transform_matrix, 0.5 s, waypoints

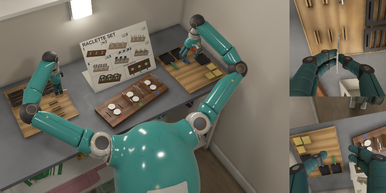R 468 -333 254, 1 0 -100, -14 99 0, 46, tips 0 -32 145, 12 31 146, -12 31 147. L 526 373 121, 0 0 -100, 100 10 0, 0, tips 0 7 144, 12 -7 146, -12 -7 146. Base. Camera -674 304 1431, 61 -21 -76, -28 -96 4
right matrix: -0.989 -0.145 0.005 0.468 -0.145 0.989 0.004 -0.333 -0.006 0.003 -1.000 0.254; gripper: 0.046; thumb: 0.000 -0.032 0.145; index: 0.012 0.031 0.146; middle: -0.012 0.031 0.147
left matrix: -0.096 0.995 0.002 0.526 0.995 0.096 -0.003 0.373 -0.004 0.002 -1.000 0.121; gripper: 0.000; thumb: 0.000 0.007 0.144; index: 0.012 -0.007 0.146; middle: -0.012 -0.007 0.146
base: 0.000 0.000 0.000

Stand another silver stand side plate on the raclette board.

right matrix: -0.989 -0.145 0.005 0.468 -0.145 0.989 0.005 -0.333 -0.006 0.004 -1.000 0.254; gripper: 0.047
left matrix: 0.462 0.886 -0.036 0.475 0.887 -0.462 0.022 0.231 0.003 -0.042 -0.999 0.125; thumb: 0.000 -0.019 0.128; index: 0.012 0.012 0.135; middle: -0.012 0.013 0.135
